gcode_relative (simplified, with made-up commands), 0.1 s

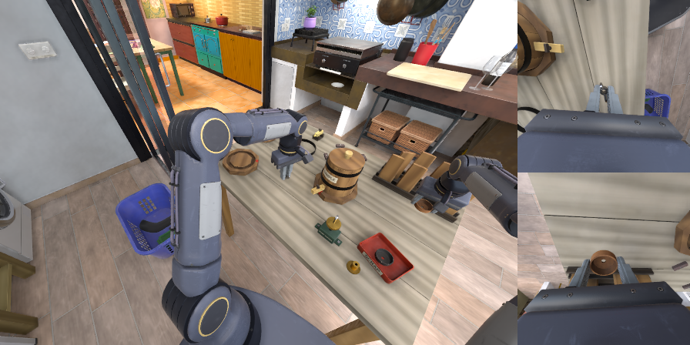R 669 -261 118, 28 -4 -96, 17 99 0, 49. L 534 209 143, 0 0 -100, -85 53 0, 12. Base. Camera 44 41 657, 62 36 -70, 50 -86 0

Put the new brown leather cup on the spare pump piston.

T1 G91 G1 X-12.3 Y16.2 Z10.1 A0.0 B0.0 C0.0 S48.1
T2 G91 G1 X0.0 Y0.0 Z0.0 A0.0 B0.0 C0.0 S0.0
